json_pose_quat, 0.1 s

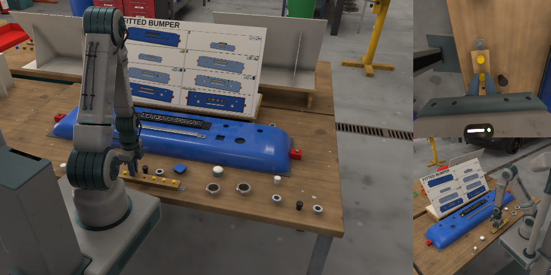R 336 96 37, -1 0 -100, 99 16 -1, 12. Base. Camera -457 -559 890, 75 33 -57, 41 -91 0
{"arm": {"position": [0.336, 0.096, 0.037], "rotation": [0.004, -0.649, -0.761, 0.002], "gripper": 0.012}, "base": [0.000, 0.000, 0.000]}

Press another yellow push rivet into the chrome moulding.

{"arm": {"position": [0.343, 0.101, 0.056], "gripper": 0.000}}
